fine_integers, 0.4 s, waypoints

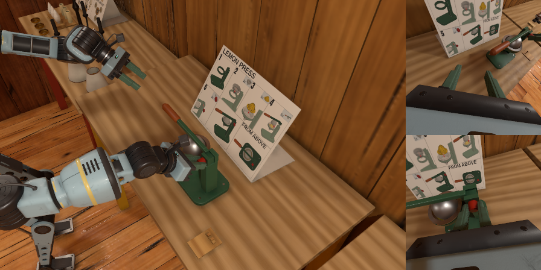R 706 -453 173, 75 25 -61, 31 -95 -1, 20. L 603 -87 228, 66 -38 -65, -49 -87 1, 54. Base. Camera 537 -1047 927, 20 66 -72, 95 -30 0
70637,-45256,17273,-26637,-4134,-13115,2042,60297,-8705,22774,25826,-6646,11924,5404,0,0,0

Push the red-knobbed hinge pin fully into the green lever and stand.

70333,-45328,17695,-26610,-4160,-13231,3642,60341,-8686,22743,25825,-6646,11922,5404,2,-1,3
